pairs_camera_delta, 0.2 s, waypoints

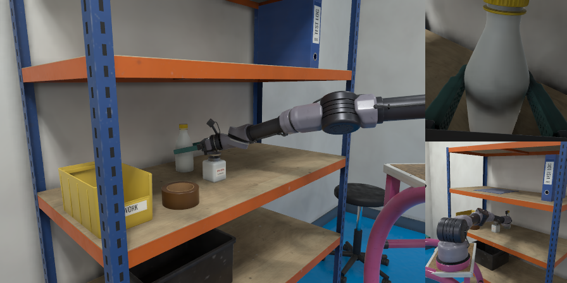R -132 33 1213, -96 20 22, 19 -18 97, 70. Camera 339, -1 -98 -18

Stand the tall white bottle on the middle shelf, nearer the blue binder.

position x=+0 y=+0 z=+0 rotation rx=+0.1 ry=+0.0 rz=+0.0 grip=-6
